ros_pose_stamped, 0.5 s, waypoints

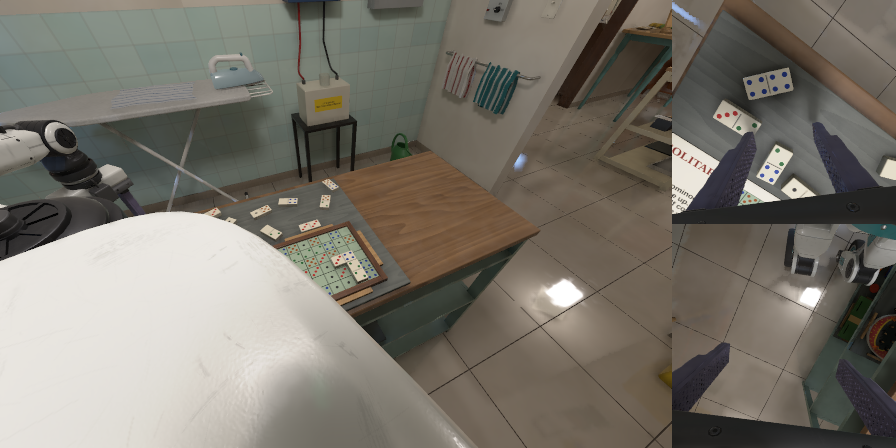R 321 -188 270, 0 0 -100, 0 100 0, 128. L 10 716 62, 0 -1 -100, 89 45 0, 68. Base. Head 49 46. Camera 123 61 534, 46 52 -72, 75 -66 0
right_pose: {position: {x: 0.3215, y: -0.1881, z: 0.2703}, orientation: {x: 0.000, y: 1.000, z: 0.000, w: 0.001}}
right_gripper: {position: 0.1280}
left_pose: {position: {x: 0.0095, y: 0.7164, z: 0.0621}, orientation: {x: 0.523, y: 0.852, z: -0.002, w: 0.003}}
left_gripper: {position: 0.0684}
base: {forward: 0.0000, left: 0.0000, turn_left: 0.000}
head: {pan: 0.850, tilt: 0.803}

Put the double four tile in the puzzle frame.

right_pose: {position: {x: 0.3215, y: -0.1882, z: 0.2708}, orientation: {x: 0.000, y: 1.000, z: 0.000, w: 0.001}}
left_pose: {position: {x: -0.0299, y: 0.7642, z: 0.0601}, orientation: {x: 0.489, y: 0.873, z: 0.000, w: 0.001}}
base: {forward: -0.0002, left: 0.0001, turn_left: 0.000}
head: {pan: 0.847, tilt: 0.803}
